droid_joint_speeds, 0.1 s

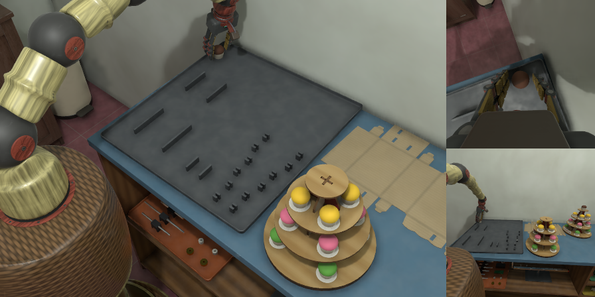R joints -8 58 16 52 25 47 -82, 834 194 839, 10 32 -94, 96 -28 1, 59. Torso joints 248. Base. Camera -144 -846 1899, 45 50 -74, 68 -73 -7

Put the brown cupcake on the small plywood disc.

[0.00, 0.00, 0.00, 0.00, 0.00, 0.00, 0.00, 0.70, 0.000, 0.000, 0.000, 0.00]
